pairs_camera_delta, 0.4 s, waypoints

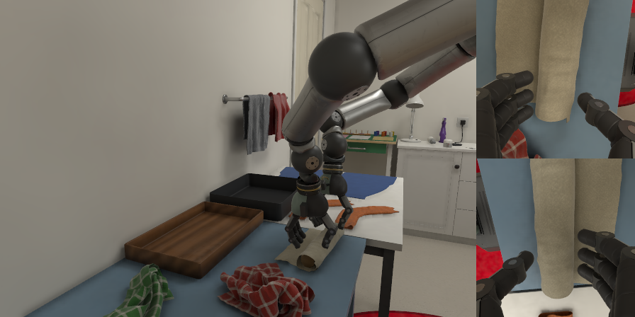R 276 193 1004, -6 100 0, -87 -5 50, 50, tips 0 -35 145, 23 33 146, 0 33 147, -23 33 147. L 197 217 879, 13 93 34, 86 6 -50, 50, tips 0 35 145, 23 -33 146, 0 -33 147, -23 -33 147. Camera 448, 0 -98 -19

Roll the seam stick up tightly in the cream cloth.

R: position x=-1 y=+0 z=+0 rotation rx=-0.1 ry=+0.0 rz=-0.2 grip=+1 thumb thumb_x=+0 thumb_y=+0 thumb_z=+0 index index_x=+0 index_y=+0 index_z=+0 middle middle_x=+0 middle_y=+0 middle_z=+0 ring ring_x=+0 ring_y=+0 ring_z=+0 | L: position x=+1 y=+0 z=+1 rotation rx=+0.0 ry=+0.1 rz=-0.2 grip=+2 thumb thumb_x=+0 thumb_y=+0 thumb_z=+0 index index_x=+0 index_y=+0 index_z=+0 middle middle_x=+0 middle_y=+0 middle_z=+0 ring ring_x=+0 ring_y=-1 ring_z=+0
